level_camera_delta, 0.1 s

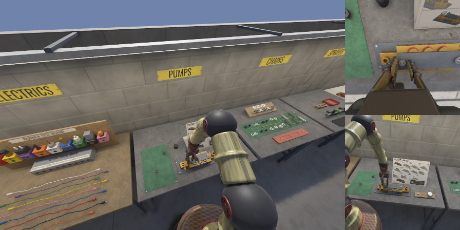R 153 961 451, 0 100 0, 96 0 29, 30. Base. Camera 1058, 0 69 72, 100 0 0

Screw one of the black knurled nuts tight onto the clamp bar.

R494477502500497500512 B500500500
